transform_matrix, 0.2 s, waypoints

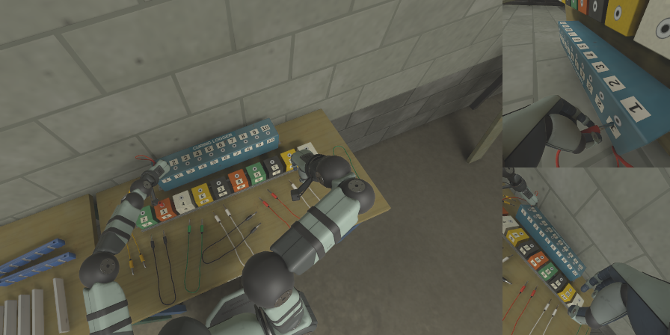R 391 -382 1233, 0 0 -100, 100 0 0, 15, tips 13 20 104, 12 59 106, 5 36 62, -8 34 55. L 756 44 963, 68 25 -69, -33 94 1, 3, tips 13 -28 105, 13 -50 106, 6 -38 54, -8 -36 48. Base. Camera 120 -172 1915, 45 -12 -89, -38 -92 -6
right matrix: 0.000 1.000 -0.002 0.391 1.000 0.000 0.002 -0.382 0.002 -0.002 -1.000 1.233; gripper: 0.015; thumb: 0.013 0.020 0.104; index: 0.012 0.059 0.106; middle: 0.005 0.036 0.062; ring: -0.008 0.034 0.055
left matrix: -0.652 -0.334 0.680 0.756 -0.226 0.943 0.246 0.044 -0.723 0.007 -0.690 0.963; gripper: 0.003; thumb: 0.013 -0.028 0.105; index: 0.013 -0.050 0.106; middle: 0.006 -0.038 0.054; ring: -0.008 -0.036 0.048
base: 0.000 0.000 0.000

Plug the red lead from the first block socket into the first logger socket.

right matrix: 0.000 1.000 -0.001 0.390 1.000 0.000 0.001 -0.382 0.001 -0.001 -1.000 1.233; thumb: 0.012 0.020 0.105; ring: -0.008 0.034 0.056
left matrix: -0.678 -0.333 0.655 0.759 -0.213 0.942 0.259 0.044 -0.704 0.036 -0.710 0.961; gripper: 0.000; thumb: 0.014 -0.037 0.102; index: 0.015 -0.039 0.103
